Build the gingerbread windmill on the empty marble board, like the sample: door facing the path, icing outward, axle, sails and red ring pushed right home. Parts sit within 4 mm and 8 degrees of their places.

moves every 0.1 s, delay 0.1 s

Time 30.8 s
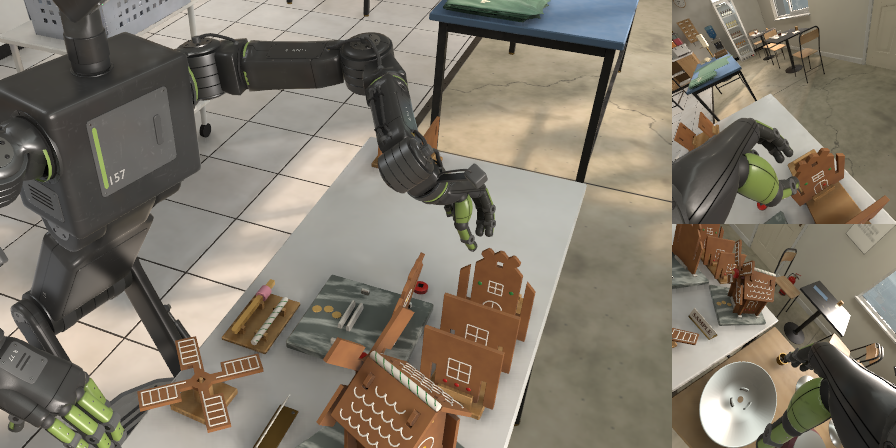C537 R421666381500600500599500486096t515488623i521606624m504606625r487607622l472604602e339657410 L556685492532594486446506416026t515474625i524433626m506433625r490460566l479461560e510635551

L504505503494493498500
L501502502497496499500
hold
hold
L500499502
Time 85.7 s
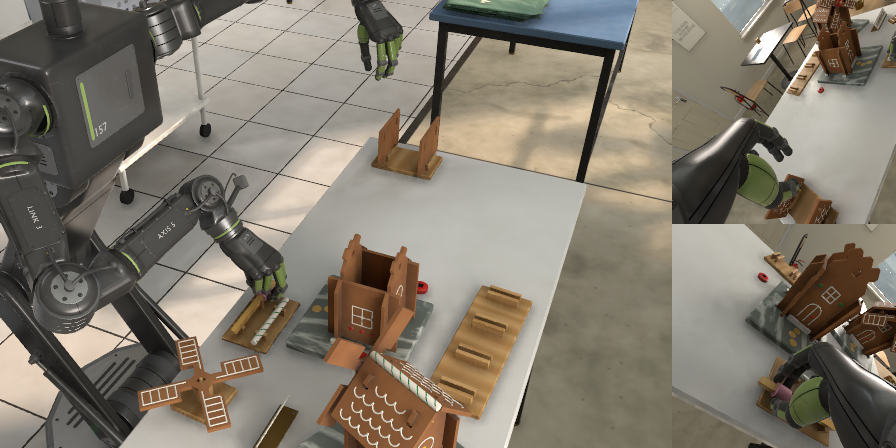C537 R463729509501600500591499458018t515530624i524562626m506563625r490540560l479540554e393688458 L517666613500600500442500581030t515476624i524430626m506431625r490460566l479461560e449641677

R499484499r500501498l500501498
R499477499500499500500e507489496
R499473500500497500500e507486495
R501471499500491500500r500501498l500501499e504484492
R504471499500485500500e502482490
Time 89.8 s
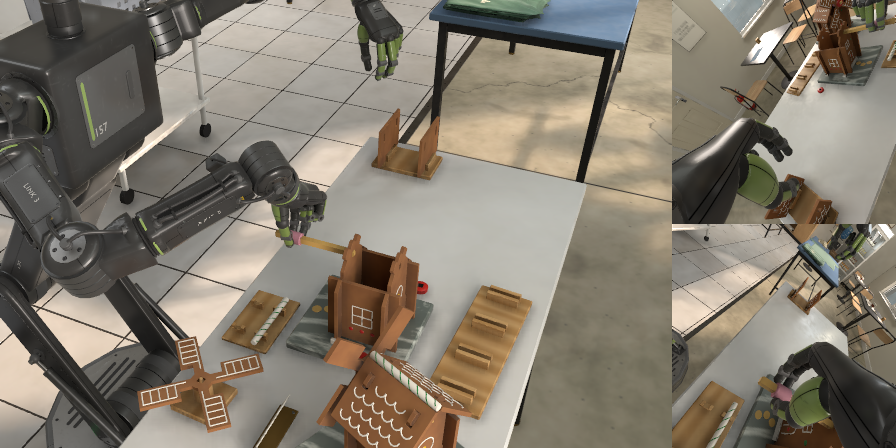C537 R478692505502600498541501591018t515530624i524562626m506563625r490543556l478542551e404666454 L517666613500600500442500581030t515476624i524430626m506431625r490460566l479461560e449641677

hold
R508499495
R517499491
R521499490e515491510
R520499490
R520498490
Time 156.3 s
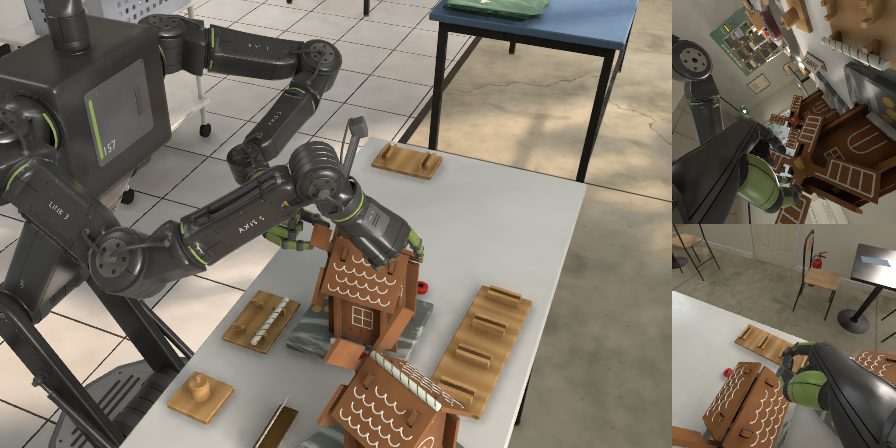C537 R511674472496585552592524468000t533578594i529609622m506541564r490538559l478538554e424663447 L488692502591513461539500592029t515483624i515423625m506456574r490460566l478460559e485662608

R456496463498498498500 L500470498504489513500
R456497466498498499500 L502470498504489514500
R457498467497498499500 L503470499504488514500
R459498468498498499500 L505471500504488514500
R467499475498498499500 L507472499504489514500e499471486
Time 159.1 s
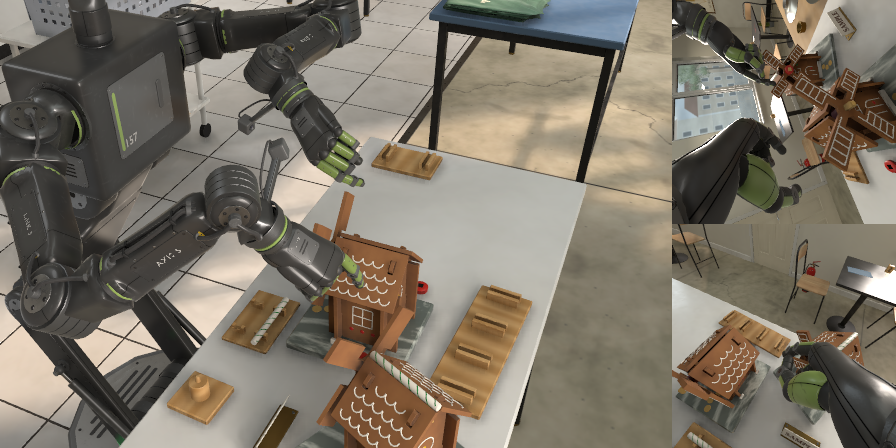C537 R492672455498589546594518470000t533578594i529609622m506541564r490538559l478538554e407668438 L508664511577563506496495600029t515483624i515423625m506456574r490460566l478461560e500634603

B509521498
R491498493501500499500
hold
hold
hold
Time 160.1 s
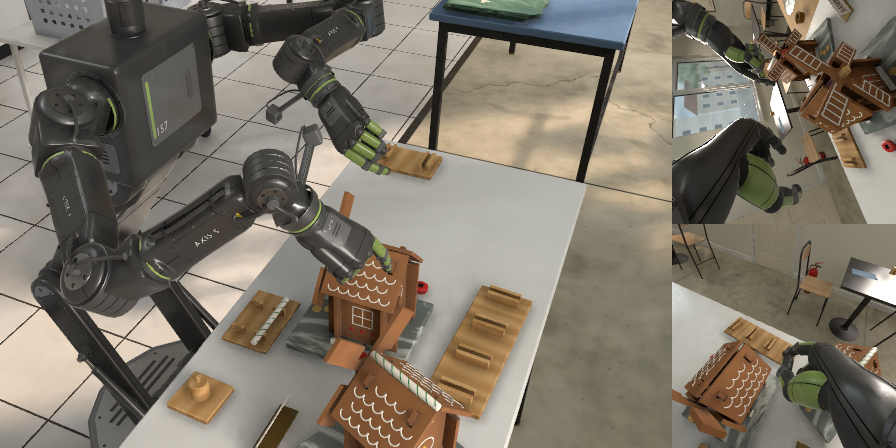C537 R499672462498589546594518470000t533578594i529609622m506541564r490538559l478538554e413668445 L517664518577564506496495600029t515483624i515423625m506456574r490460566l478461560e508634609

hold
Li500499501
Lt500505501i501493502m499500510
Lt500516501i504482501m498489531
Lt500524500i506479500m499460547
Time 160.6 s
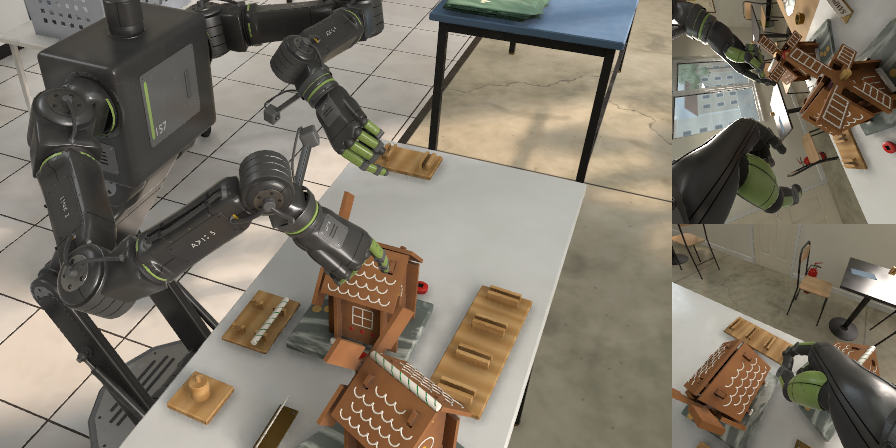C537 R499672461498589546594518470000t533578594i529609622m506541564r490538559l478537554e413668445 L516664517577563506497495600031t515484625i515421626m506457576r490460566l478461560e508634608

Lt501523498i506480498m500447539
Li505488497m502450518
Lt500506498m502474502
Li502497499m501487499
Lm500495500
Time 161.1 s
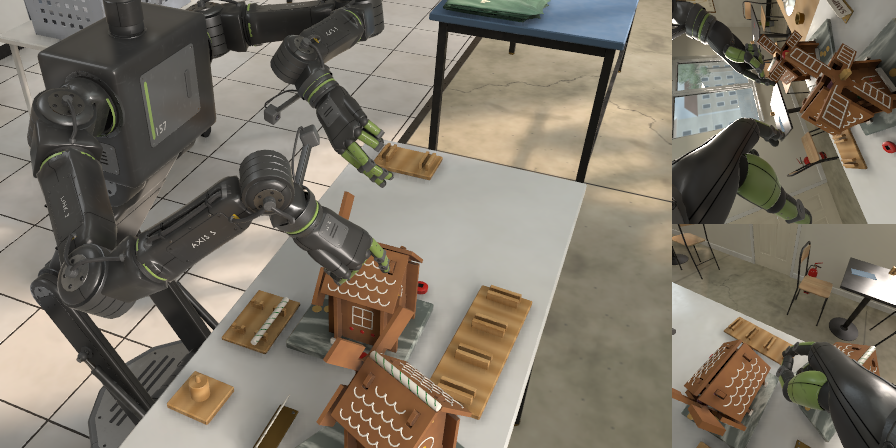C537 R499672461498589546594518470000t533578594i529609622m506541564r490538559l478538554e413668445 L516664517577563506497495600096t515511623i523398625m506399625r490460566l478461560e508634608

hold
hold
R495493496498498499500 L499491503499499502500t500494502i500503501m500504500
R490487489495495499500 L497484506499498505500t500483502i500512501m500512500
R479484480491492498500 L491484518498497508500m500512500
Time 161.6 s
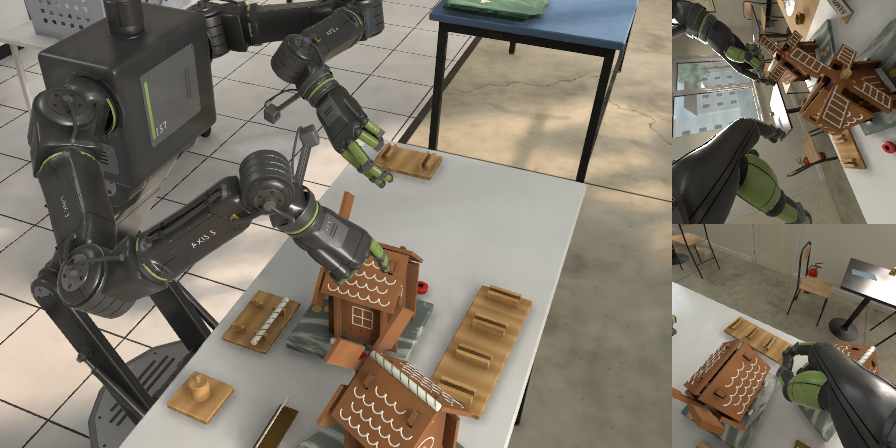C537 R498671461498589545594517471000t533578594i529609622m506541564r490538559l478538554e413667445 L516663518576564506496496600096t515511623i524396625m506395625r490460566l478461560e508634609

R468484474489490497500 L485492529497495510500t500489500i500509499m500512500
R461485471488488496500 L486509534497494512500t500492499i500508499m500512500
R459488469487487497500 L491527530497495513500t500490500i500510500m500512500
R459491468487487497500 L501540521496494514500t500489500i500512500m500512500
R459494469488488497500 L511545510496494514500t500496500i500501500m500501500e500528518
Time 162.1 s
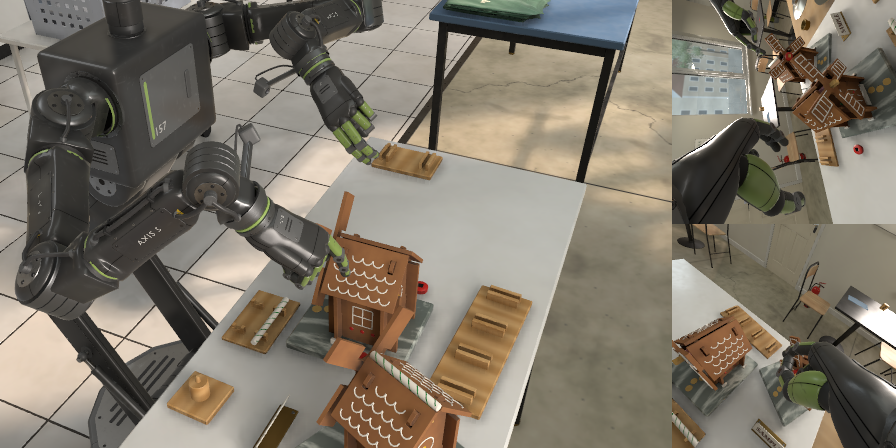C537 R481664445497597525599507487000t533578594i529609622m506541564r490538559l478538554e399662439 L509665531562578508489499599061t515491624i524414625m506415625r490460566l478461560e508636620

R460498470488488497500 L518545500497495514500t501486498i500506499m500505499r500500498l501500498
R461502472488488497500 L522543494497495514500t500498500i500504500m500504500r500501500l501500500
R471506481491491498500 L525540490496494513500t500492499i500507500m500507499r500500499l501500500
R482508490494494499500 L527539488496494513500t500504500i500502500m500502500r500500501l500500501
R492505497 L529539486496494513500t500503500
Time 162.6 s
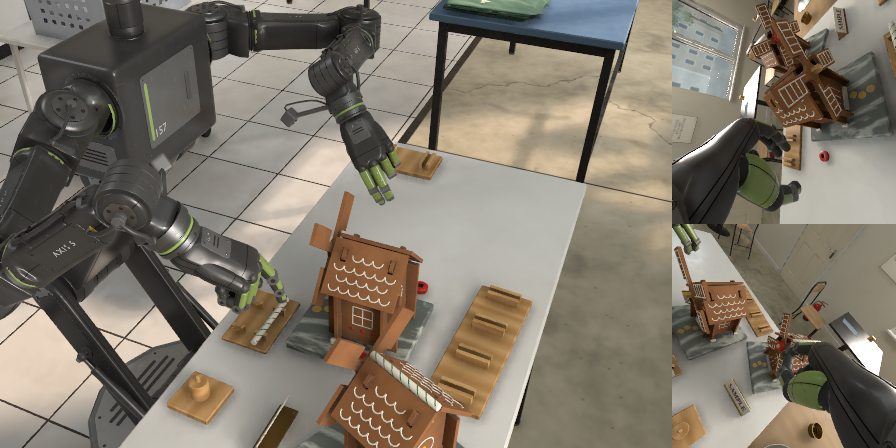C537 R461665429499600503600500507000t533578594i529609622m506541564r490538559l478538554e379660437 L518690530539592508477501597041t515480624i524424625m506424625r490460566l479461559e508651625

R498501500499499500500 L528538485496495513500i500499500
L527539484496495513500
L526539484496495513500e497518481
L522539487496495513500e496518480
L518538490496495512500e495519481
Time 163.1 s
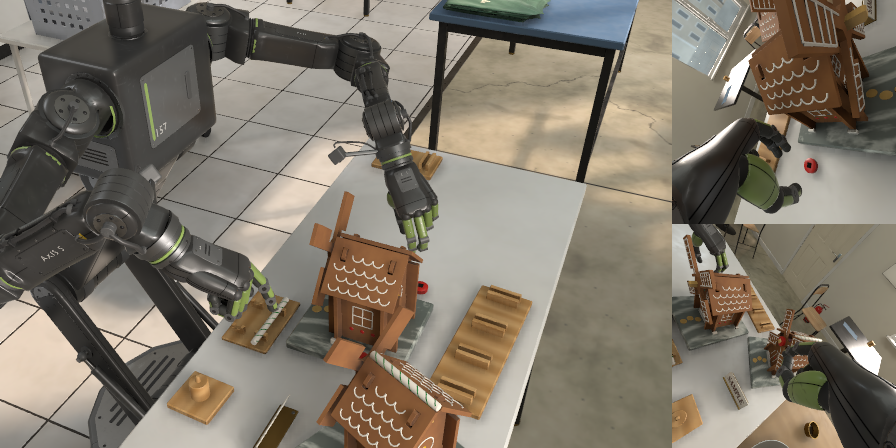C537 R460667427500600500600500510000t533578594i529609622m506541564r490538559l478537554e375659438 L533712522514599505467500594044t515483624i524424625m506424625r490460566l479461559e507663618

L510530494497496508500e495517486
L505520498498497505500e497510491
L501509500e498506495
Le499503498
hold
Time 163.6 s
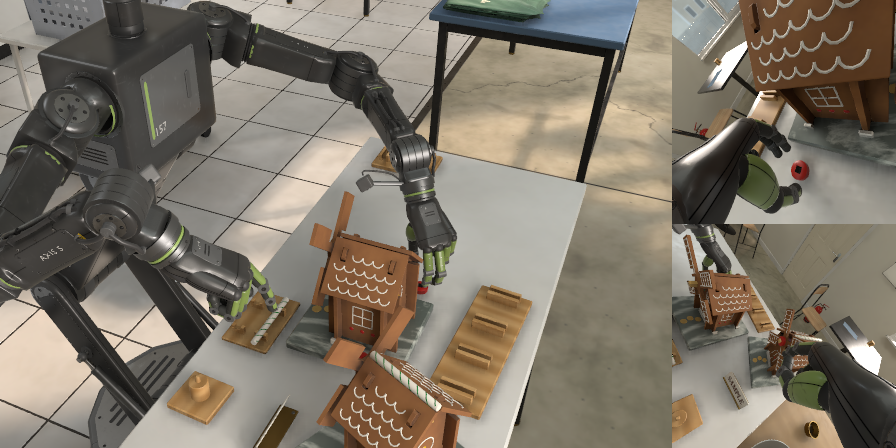C537 R460667427500600500600500510000t533578594i529609622m506541564r490538559l478538554e375659438 L538727518499600501461499592044t515483624i524424625m506424625r490460566l479461559e505670612

hold
hold
hold
L501507501499500501500
L501515500499501502500
L500518500
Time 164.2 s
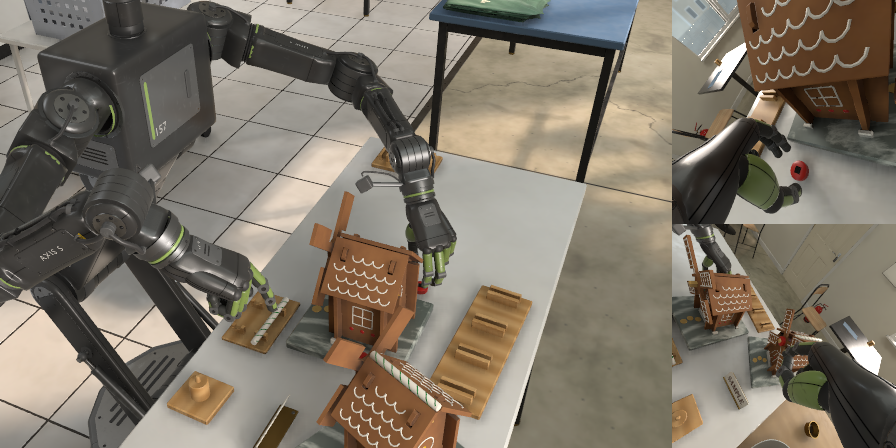C537 R460667427500600500600500510000t533578594i529609622m506541564r490538559l478538554e375659438 L538728518499600500461499592044t515483624i524424625m506424625r490460566l479461559e505671612

L500516500
L499510501
hold
hold
Lt500495500i500505500m500504500
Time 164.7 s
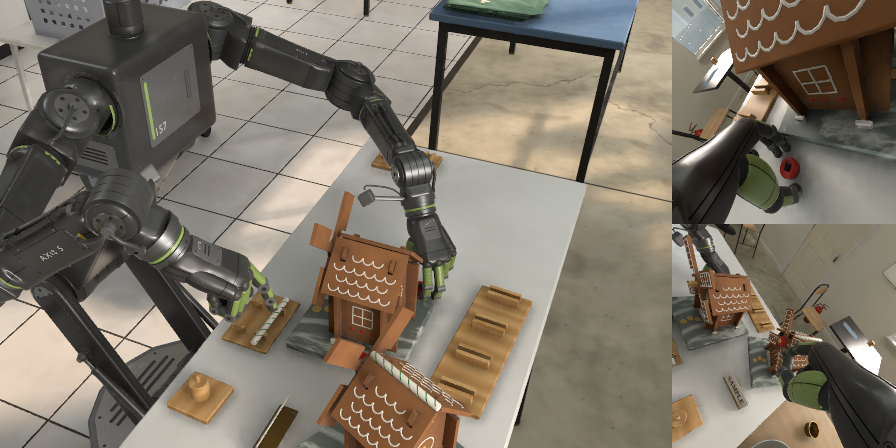C537 R460667427500600500600500510000t533578594i529609622m506541564r490538559l478538554e375659438 L538735518498600500462499592044t515483624i524424625m506424625r490460566l479461559e503674610

hold
Li500505500m500504500
Lt500496500i500505500m500504500
Li500505500m500504500
Lt500497500i500505500m500504500
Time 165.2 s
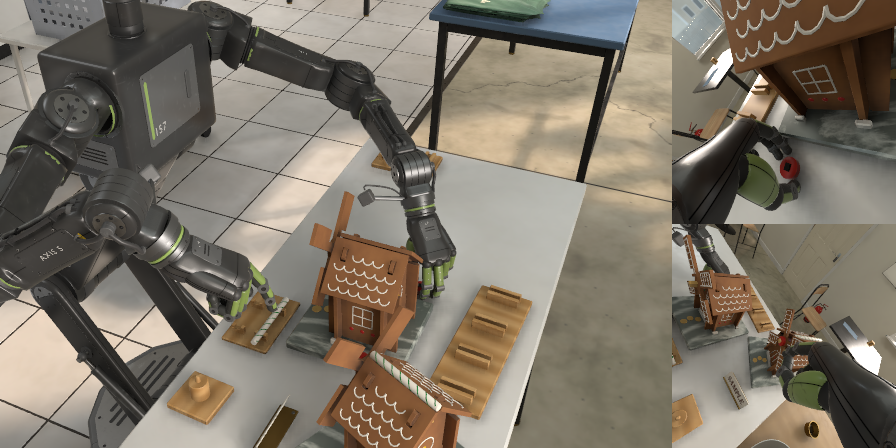C537 R460667427500600500600500510000t533578594i529609622m506541564r490538559l478538554e375659438 L538735518498600500462499592034t515478624i524429625m506429625r490460566l479461559e503674610

Lt500496500i500505500m500504500
Li500505500m500504500
Lt500501500i500501500m500504501
Lm500504501
Lt500498500i500502500m500499500
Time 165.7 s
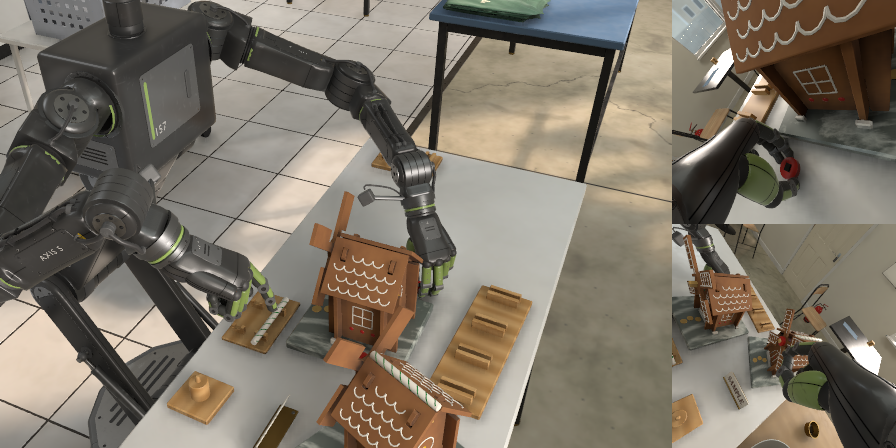C537 R460667427500600500600500510000t533578594i529609622m506541564r490538559l478538554e375659438 L538735518498600500462499592026t515476624i524434626m506435626r490460566l479461559e503674610

Lt501486497i499507498m500503498r500500499l500500499
Lt502476493i498512496m500508496r500500497l501500497
Lt503471490i498516495m499513495
Li498516495r500500497l501499497
Lr500500497l501500498
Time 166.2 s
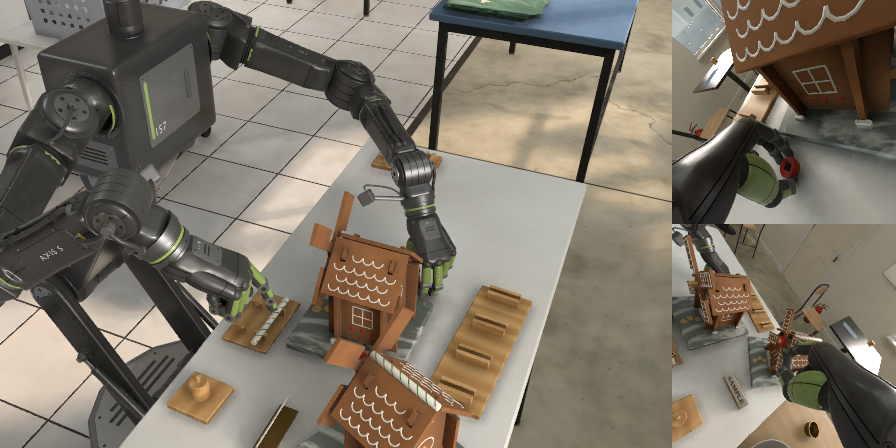C537 R460667427500600500600500510000t533578594i529609622m506541564r490538559l478538554e375659438 L538735518498600500462499592022t515472624i524435625m506437625r490460563l479461557e503674610

Lm500511495l500500498
Li497516495r500500497l500500498
hold
R500498502 L499498501r500499497l500499498
R505496506501502500500 L500492501
R511494511503503501500 L500484501
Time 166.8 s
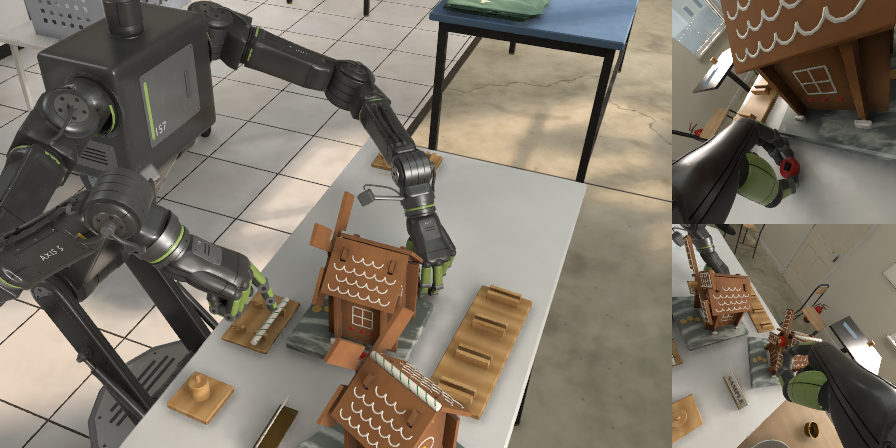C537 R460667428500600501600500509000t533578594i529609622m506541564r490538559l478538554e375659438 L538735518497600500462499592021t515472624i524435626m505437625r490460559l479460553e503674610

R522496519505505502500 L499476502499500499500r500499498l500499498
R531500526507507503500 L497473503499500497500
R535504531508508503500 L488476507497500492500
R536507532509509503500 L477481511494500487500r499498499e500497530
R536508533509509503500 L469484514492500484500e497503533
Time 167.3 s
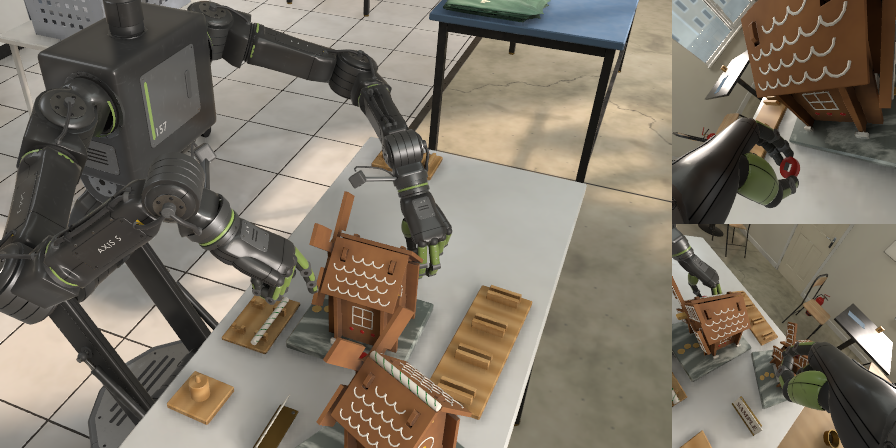C537 R475667440496599513600505498000t533578594i529609622m506541564r490538559l478538554e390662438 L535723519506600497462505592021t515472624i524435626m505437625r490459556l478459551e505670615

R536509533509509503500 L467485514492500483500
R536511532509509503500 L467487513493500484500
R536512531509509502500 L468486512493500484500
R536513532509509502500 L468487511492500483500
R535514532509509503500 L468488511492500483500
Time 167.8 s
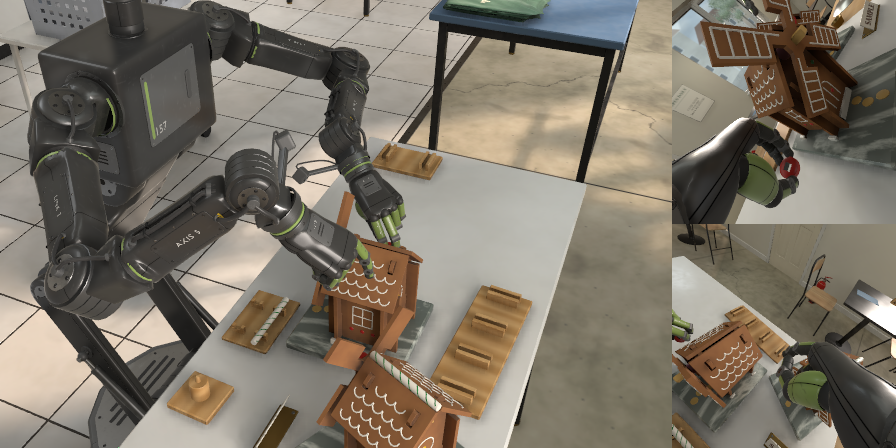C537 R497674459494594534597513481000t533578594i529609622m506541564r490538559l478538554e413668445 L518715526539590482468531589021t515472624i524435626m505437625r490457556l478459551e500678633

R534515532509509503500 L467487509493500483500e488519509
R533515532508508502500 L468487508493500483500e488518504
R531516531508508502500 L467487505493500483500e487521500
R527517528508508503500 L468486503493500483500e487523496
R519515522506506502500 L469485499493500483500e487523491
